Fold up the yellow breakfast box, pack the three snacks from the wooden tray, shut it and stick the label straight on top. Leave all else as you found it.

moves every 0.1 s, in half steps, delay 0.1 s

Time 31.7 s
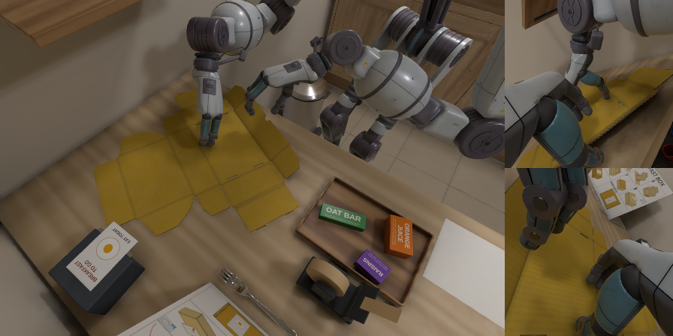C557 R468645379475597495512498401061t519518652i528599654m506598654e521622504 L509633390461591488588541525062t521483653i530401655m506401654e653635367

R497536503 L527520450500528511500e575438398
L530518441500520511500e576438415
L532516435500514511500e577440430
L530516436500512513500e570446447
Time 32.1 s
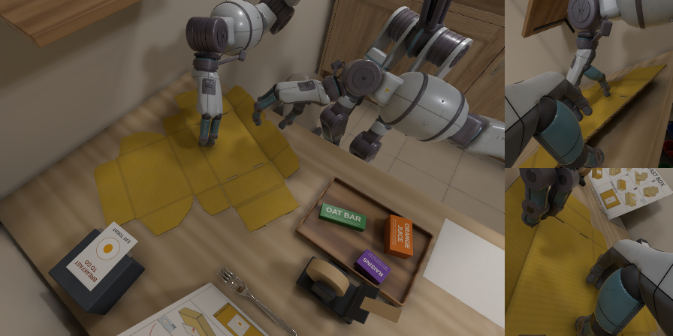C557 R468645379475597495512498401061t520517652i528599654m506598654e521622504 L515636380452588494587548509062t521483653i530401655m506401654e668623347

L510518455501508515500e550472480
L487516472500502517500e522500510
L470510483e495512513
L463498480499500504500
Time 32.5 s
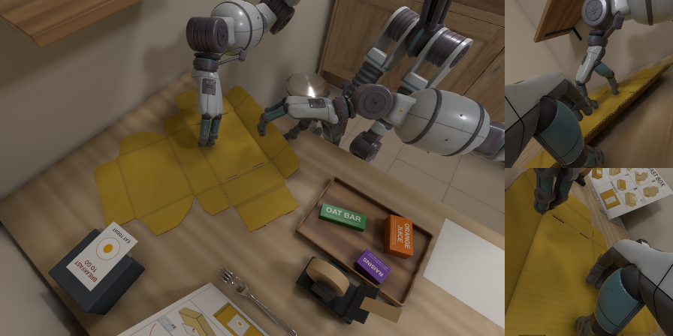C557 R468645378475597495512498401061t519517653i528599654m506598654e521622504 L516638372443582496582557505062t521483653i530401655m506401654e678617341

L457478478500504500500
L456464475501508498500
L454460475500510500500
L452470474501510498500
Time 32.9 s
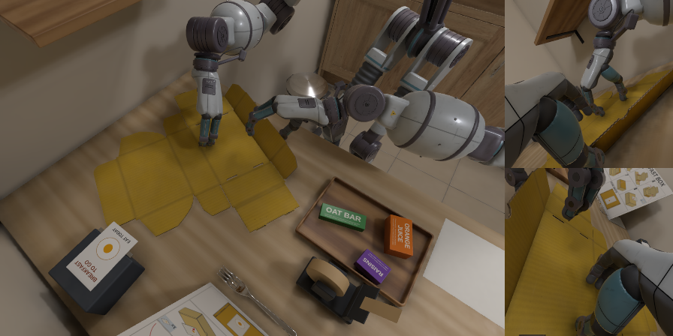C557 R468645379475597495512498401061t520518653i528599654m506598654e521622504 L508632368442582498582558502064t523485653i530401655m506401654e671615336

L448482475501512496500
L442492473501514492500t498494500
L442504473500516489500t497491500
L446516474498516487500t497489499
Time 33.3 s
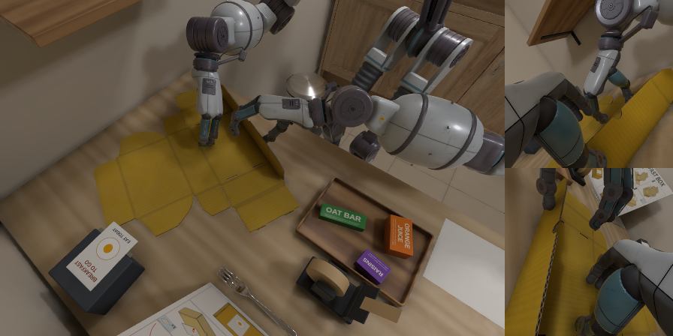C557 R468645379475597495512498401061t520518653i528599654m506598654e521622504 L498629363445584503584555495069t523490653i530401655m506401654e659608323

L456526480499514485500t497488499
L463532484499510485500t497488499
L472534488498508487500t496490499
L476532489498506493500
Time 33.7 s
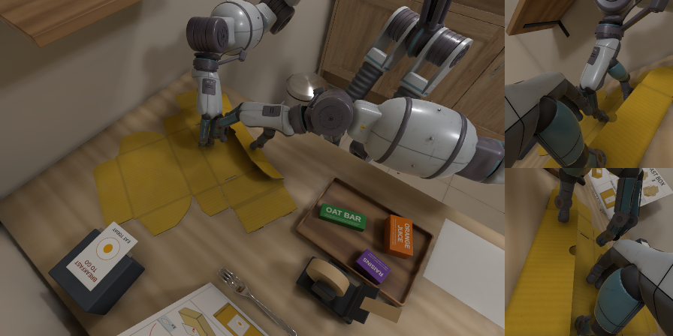C557 R468645379475597495512498401061t520518653i528600654m506598654e521622503 L492632361455589507588545488065t524487653i530401655m506401654e647598313

L495514496500500506500t494488500
L518492504502492518500e553536530
L543484518502484524500t494489500e580554550
L559486526501480522500
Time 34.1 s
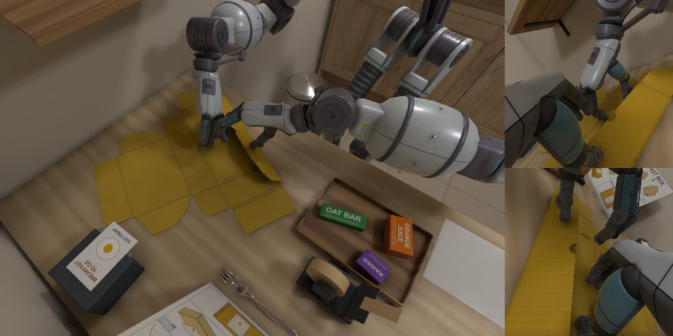C557 R468645378475597495512498401061t520518652i528600654m506598654e521622504 L494630361452588505587548491058t520479653i530401655m506401654e648598313

L565506532500480513500t499497499
L557524529500484506500t500501500
L536524517499490502500t501503500
Lt503507501
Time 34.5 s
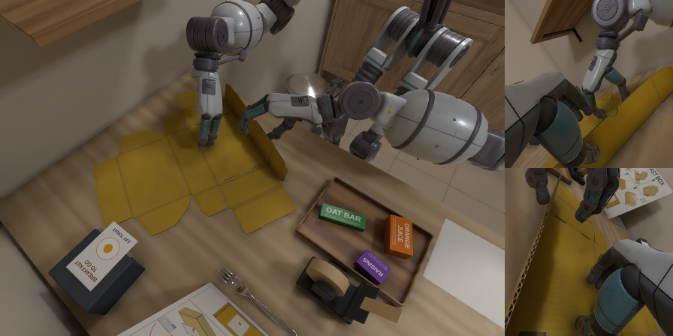C557 R468645379475597495512498401061t520519652i528600654m506598654e521622503 L507631367445584500584555502054t518475653i530401655m506401654e664609326

L498504499t503507500
hold
Lt501503500
hold
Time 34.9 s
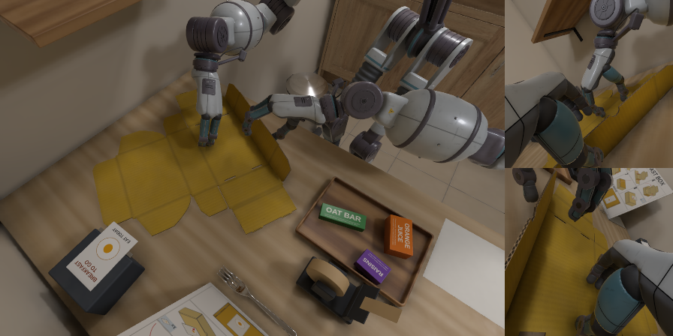C557 R468645378475597495512498401061t520519652i528600654m506598654e521622503 L507632367445584499584555502061t521483653i530401655m506401654e667611329

L498504499
L499504502
hold
hold
hold
